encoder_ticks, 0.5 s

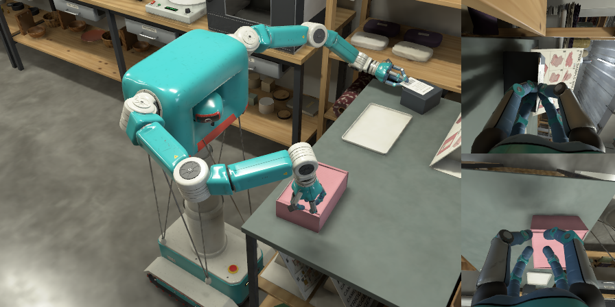R joints 78 38 -57 71 88 -89 -93, 566 -142 153, 2 22 -97, -76 63 13, 28, tips 0 -21 123, 21 0 123, 0 20 123, -21 0 123. L joints 50 75 -121 39 -89 -54 89, 516 759 77, 98 5 -17, 8 72 69, 0, tips 0 5 121, 6 0 122, 0 -5 123, -6 0 124. Torso joints 422. Base. Camera 1020 -1045 1206, -48 59 -65, 80 59 -6
2931,2478,1398,2857,3049,1040,989,28,0,-21,123,21,0,123,0,20,123,-21,0,123,2617,2900,676,2494,1041,1429,3061,0,0,5,121,6,0,122,0,-5,123,-6,0,124,422,0,0,2048

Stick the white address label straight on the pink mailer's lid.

2931,2478,1398,2856,3049,1040,989,28,0,-21,123,20,0,123,0,21,123,-20,0,123,2616,2900,675,2496,1040,1430,3060,0,0,-22,97,-32,0,78,0,35,77,36,0,75,422,0,0,2048
